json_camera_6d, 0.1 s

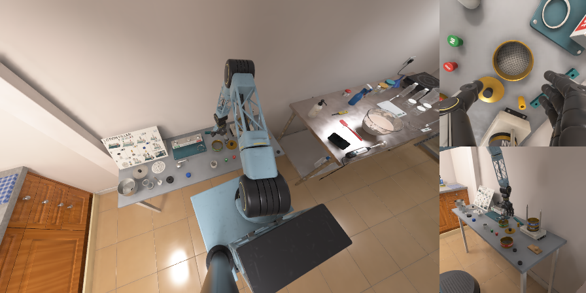R 7 -76 1326, 0 52 85, -70 -61 37, 122, tips 0 -74 176, 30 71 178, 0 72 178, -30 71 178. Camera 1201, 0 -52 -85
{"arm": {"position": [0.007, -0.076, 1.326], "rotation": [-0.712, 0.597, -0.368, -0.702, -0.608, 0.372], "gripper": 0.122, "thumb": [0.000, -0.074, 0.176], "index": [0.030, 0.071, 0.178], "middle": [0.000, 0.072, 0.178], "ring": [-0.030, 0.071, 0.178]}}

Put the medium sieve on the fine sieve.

{"arm": {"position": [-0.015, -0.048, 1.330], "rotation": [-0.709, 0.601, -0.370, -0.705, -0.605, 0.369], "gripper": 0.122, "thumb": [0.000, -0.074, 0.176], "index": [0.030, 0.071, 0.178], "middle": [0.000, 0.071, 0.178], "ring": [-0.030, 0.070, 0.179]}}
